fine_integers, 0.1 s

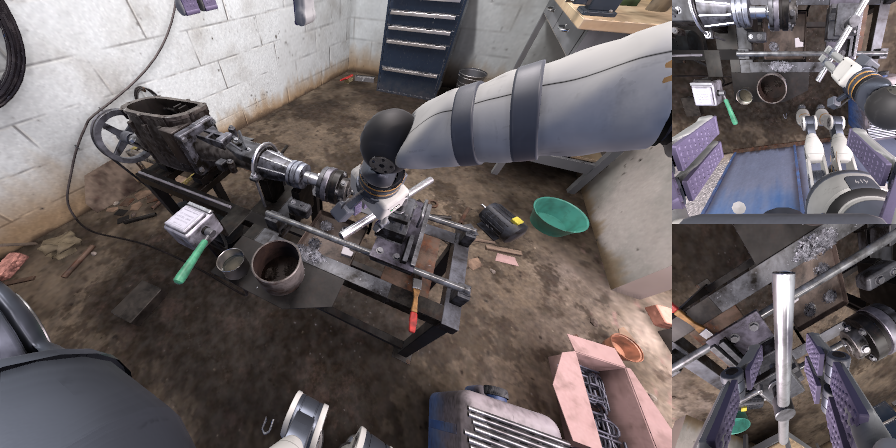R 447 98 239, 32 10 -94, 45 86 25, 45. L 377 243 550, 0 0 -100, 0 -100 0, 120. Camera 138 32 599, 56 26 -78, 43 -90 0
44658,9842,23946,7195,27494,2645,4468,37716,24278,55045,-31408,-11,-11,11998

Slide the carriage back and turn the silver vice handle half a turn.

45422,10101,21845,7178,27422,2720,464,37715,24262,55055,-31420,-9,-10,12000
